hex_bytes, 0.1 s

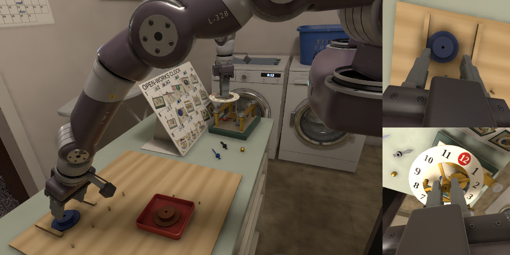R 117 305 916, 0 100 0, -15 0 99, 17. L -333 410 435, -43 88 19, 42 1 91, 52. Base. Camera 478, -3 44 90, 100 6 0

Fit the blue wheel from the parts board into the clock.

80A7F77FE800800800FEE7FF7F580880080080071A800800800
